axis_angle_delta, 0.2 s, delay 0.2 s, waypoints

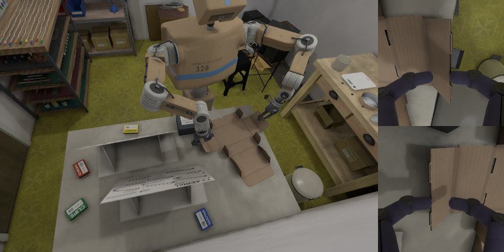R 403 -190 46, 0 17 -98, 4 98 17, 21, tips 0 -20 129, 0 18 131. L 419 222 46, 0 -17 -99, 3 98 -17, 21, tips 0 19 128, 0 -18 130. Base. Camera 757 -509 973, -44 27 -85, 44 90 6

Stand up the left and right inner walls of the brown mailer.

right position: 0.0 2.2 0.0; rotation: 1.00 -0.04 -0.02 7.3; gripper: 1.3; thumb: 0.0 0.8 -0.2; index: 0.0 0.0 0.0
left position: -0.1 -2.4 0.2; rotation: -1.00 0.05 -0.03 7.3; gripper: 1.4; thumb: 0.0 -0.7 0.0; index: 0.0 0.0 0.0
base: 0.0 0.0 0.0
